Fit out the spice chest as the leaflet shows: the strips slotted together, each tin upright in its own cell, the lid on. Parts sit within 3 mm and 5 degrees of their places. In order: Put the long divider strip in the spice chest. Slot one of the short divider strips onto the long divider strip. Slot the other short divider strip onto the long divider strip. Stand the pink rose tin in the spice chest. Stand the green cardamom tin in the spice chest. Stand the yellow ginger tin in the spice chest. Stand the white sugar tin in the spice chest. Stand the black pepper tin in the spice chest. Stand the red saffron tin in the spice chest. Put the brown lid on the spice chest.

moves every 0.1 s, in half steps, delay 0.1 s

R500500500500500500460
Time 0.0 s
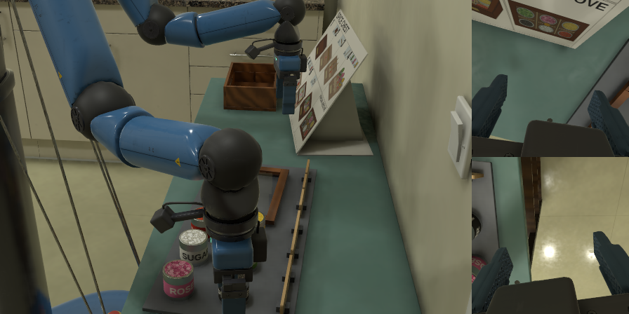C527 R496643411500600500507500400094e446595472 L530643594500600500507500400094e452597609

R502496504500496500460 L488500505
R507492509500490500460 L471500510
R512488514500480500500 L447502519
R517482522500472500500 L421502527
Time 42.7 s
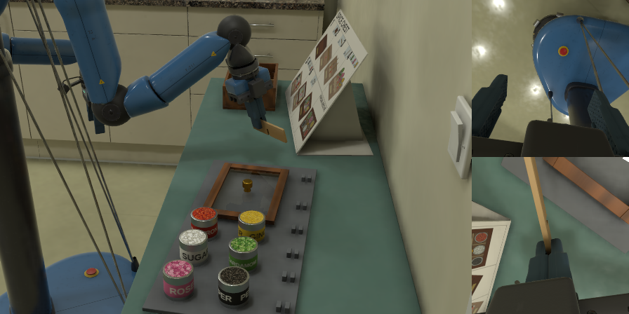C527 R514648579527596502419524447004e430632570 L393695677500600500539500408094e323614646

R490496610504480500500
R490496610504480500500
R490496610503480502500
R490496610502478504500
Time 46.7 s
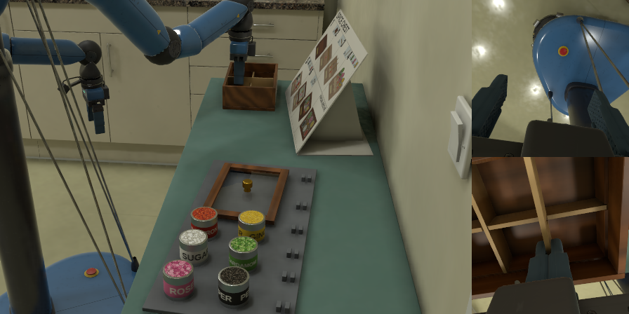C527 R503659676499600500489500401004e454611615 L394695677500600500539500408094e323615646

hold
hold
hold
R500504500
R500508500
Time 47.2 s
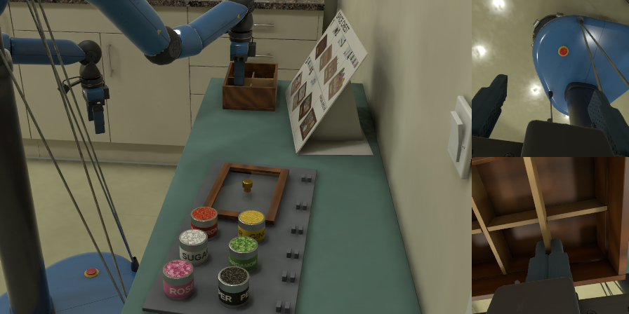C527 R503659676499600500489500401004e454611615 L393695677500600500539500408094e323614646

R500510500
R498510499
R498510499
R500512500
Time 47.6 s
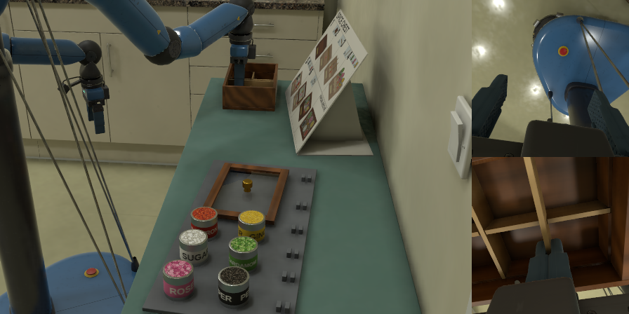C527 R503662676499600500489500401004e454611615 L393695677500600500539500408094e323614646

R501512498
R501510498
R500510500
R500512500
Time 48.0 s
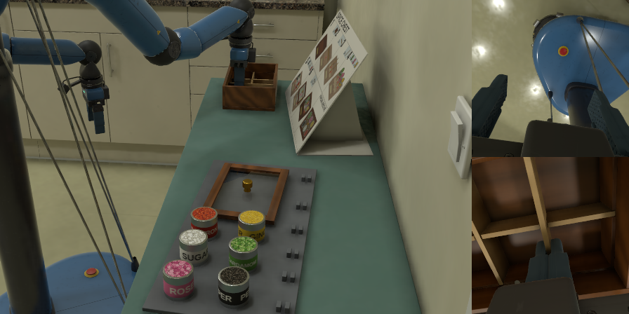C527 R503664676499600500489500401004e454612615 L393695677500600500539500408094e323614646

R500510500
R498510499
R498508499
hold
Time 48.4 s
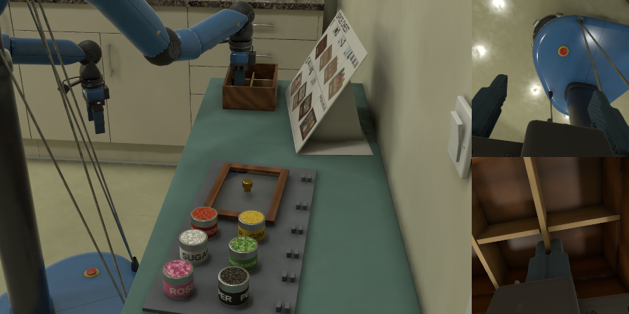C527 R503667676499600500489500401004e453612615 L393695677500600500539500408094e323614646

hold
R500500500
hold
hold
hold
R500500500500500500512
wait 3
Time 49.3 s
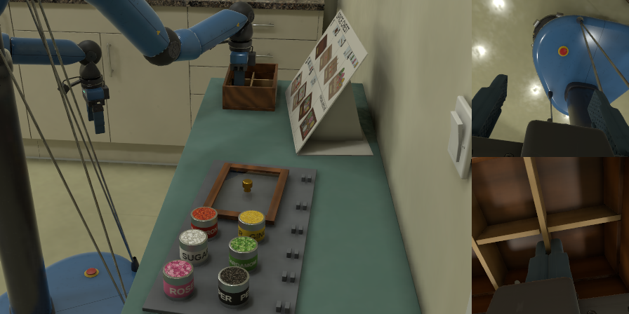C527 R503667676499600500489500401013e453612615 L393695677500600500539500408094e323614646

hold
hold
R500498500
R500484500
R500464500501500498500
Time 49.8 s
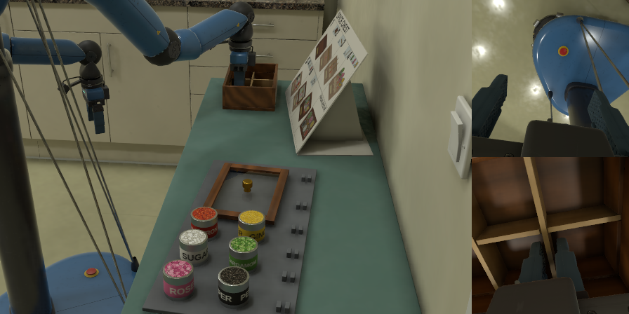C527 R503666676499600500489500401016e453612615 L393695677500600500539500408094e323614646

R500442500
R499430495
R503440472502500497500
R506464439507500492540
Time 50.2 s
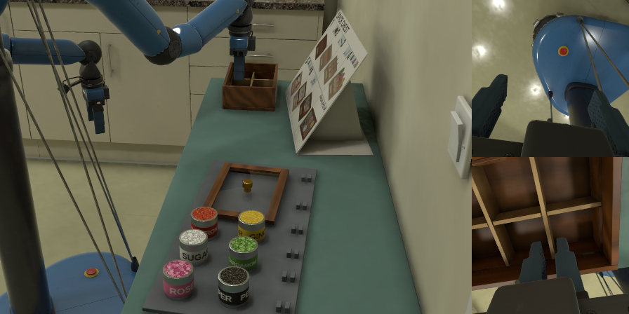C527 R503653675500600501489501401016e454611615 L393695677500600500539500408094e323614646

R508486412511500490540
R512498398512500488540
R512506393510500487540
R511508392506500490540
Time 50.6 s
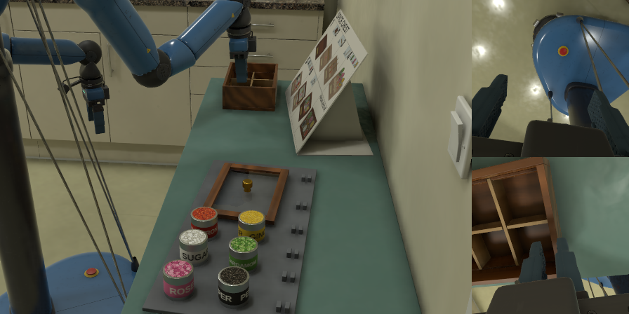C527 R506650656509599509489510401022e448621602 L394695677500600500539500408094e323615646

R509508391502500492538
R511508392501500491500
R509508391498500492500
R505508389497500493500
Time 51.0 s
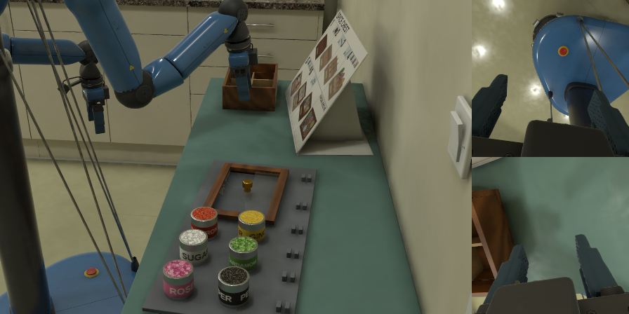C527 R507652632516598512490513401056e440629586 L393695677500600500539500408094e323614646

R501504389497500493500
R495502390495502492500
R490500392494502494500
R485498391494502494500
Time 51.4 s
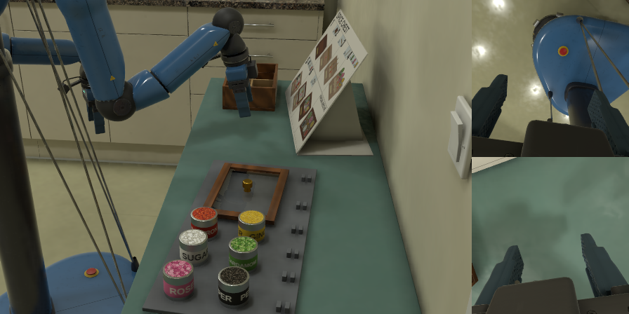C527 R507652608521597509490512401067e431632576 L394695677500600500539500408094e323614646

R484496390492500493500
R481496391491500495500
R478496392490502497500
R479496390490502497500
